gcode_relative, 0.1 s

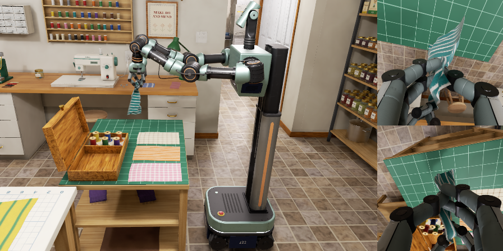R 697 -45 1117, 12 17 -98, -99 12 -10, 0, tips 0 3 142, 12 9 145, -12 8 145. L 692 47 1109, 8 -17 -98, 98 20 5, 0, tips 0 4 142, 12 -7 145, -12 -6 145. Base. Camera 481 1706 1582, -5 -92 -40, -100 4 3

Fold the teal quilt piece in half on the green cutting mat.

T1 G91 G1 X1.2 Y0.1 Z0.4 A-0.2 B-0.7 C0.5 S0.0
T2 G91 G1 X-2.2 Y-0.7 Z-1.2 A0.0 B0.9 C0.6 S0.0
